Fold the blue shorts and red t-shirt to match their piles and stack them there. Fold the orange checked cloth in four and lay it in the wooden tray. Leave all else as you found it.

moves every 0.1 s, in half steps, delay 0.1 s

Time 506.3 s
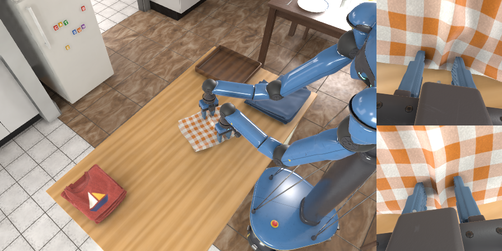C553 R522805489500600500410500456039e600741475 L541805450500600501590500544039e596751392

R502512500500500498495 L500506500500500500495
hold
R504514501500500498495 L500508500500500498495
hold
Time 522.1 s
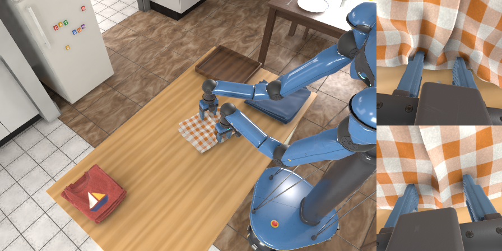C553 R522805489500600501411500455068e600741475 L541805450499600501590500544045e596751392

R502510500 L498504500
R502510500500502500505 L498504500498500500509
hold
R502508500500500498506 L498506500500500498509
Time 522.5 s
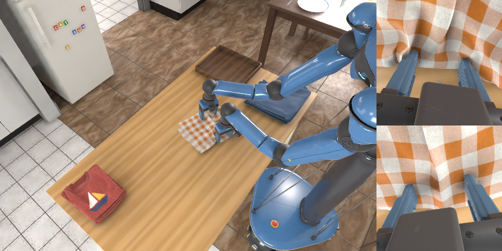C553 R522805489499600500410500456073e600741475 L541805450499600500590501544061e596751392

R502510498
R502510498500500500505 L498506500500500500510
hold
R502510500500500498506 L500504500498500500509
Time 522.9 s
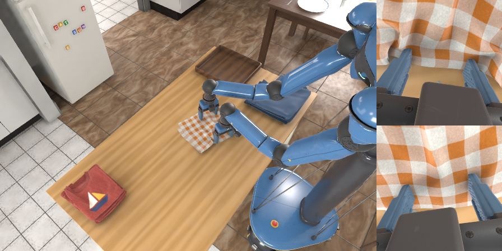C553 R522805489499600501410500456083e600741475 L541805450499600501590500544079e596751392

hold
L500506500
hold
hold
R502508500
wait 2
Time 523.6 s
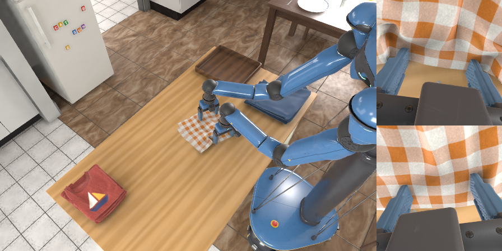C553 R522805489500600501410500456088e600741475 L541805450500600501590500544087e596751392

R502510500
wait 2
R502512500 L500508500
R502512500498500498496 L500508500500500500497
hold
L500506500498500500496
hold
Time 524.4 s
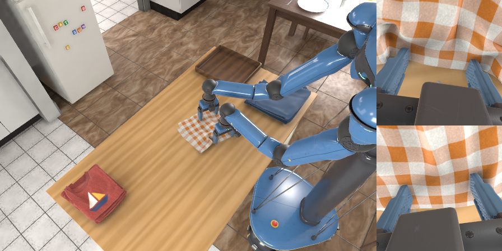C553 R522805489500600500410500456088e600741475 L541805450500600501590500544087e596751392

L500508500
hold
R502512500500500500496 L500508500498500500497
hold
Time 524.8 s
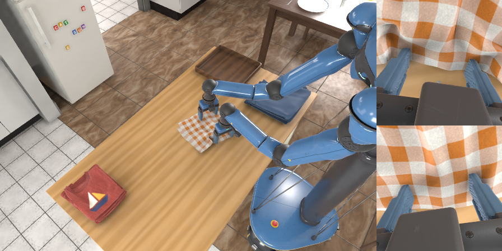C553 R521805489500600500410500456081e600741475 L541805450500600501590500544081e596751392

hold
hold
R502512500500500498496 L498508500500500500496
hold
hold
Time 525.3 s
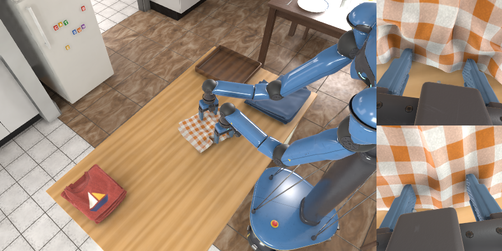C553 R522805489500600500410500456077e600741475 L541805450500600501590500544077e596751392

hold
R502512500500500500496 L500506500498500500496
hold
L498508500
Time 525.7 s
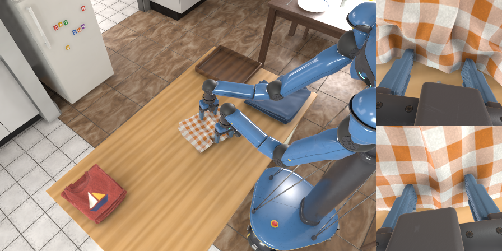C553 R522805489499600500410500456073e600741475 L541805450500600501590500544073e596751392

hold
R502514500500500498496 L500508500498500500496
hold
R502512500 L498506500
hold
R502512500500500498496 L498508500500500500496
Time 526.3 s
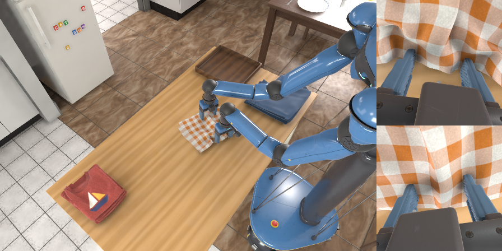C553 R522805489500600501410500456070e600741475 L541805450500600501590500544069e595751392

hold
hold
hold
R502514500498500500496 L500506500498500500496
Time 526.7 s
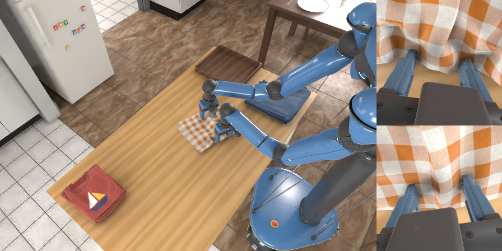C553 R521805489500600501410500456066e600741475 L541805450500600501590500544066e595751392

hold
R502512500500500498500 L498508500
hold
R502512500500500500496 L498508500500500500496
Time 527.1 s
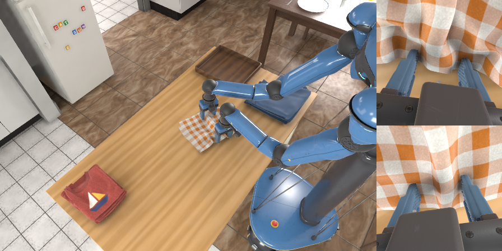C553 R521805489500600500410500456062e600741475 L541805450500600501590500544062e595751392

hold
hold
hold
R502514500500500498496 L500508498498500500497
hold
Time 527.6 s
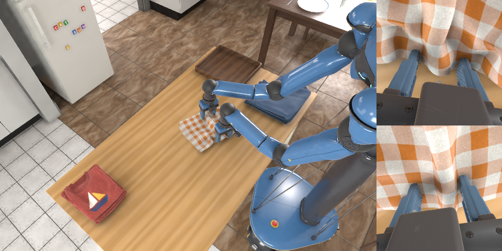C553 R522805489499600501410500456059e600741475 L541805450500600501590500544058e596751392

R502512500
hold
R502512500500500500496 L500508500498500500495
hold
hold
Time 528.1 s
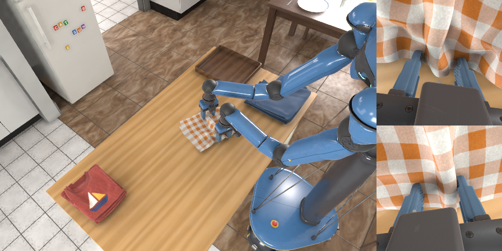C553 R521805489499600501410500456051e600741475 L541805450500600501590500545051e596751392

hold
R502512500498500498496 L498508500498500500497
hold
hold
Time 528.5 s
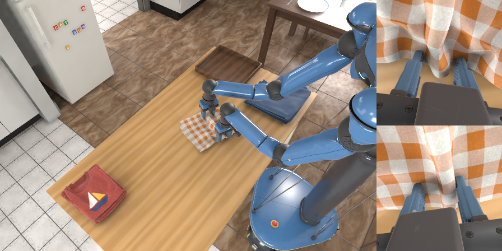C553 R522805489500600500410500456048e600741475 L541805450500600501590500544048e595751392

L498506498
R502514500500500500496 L498508498500500500496
hold
R502512500
hold
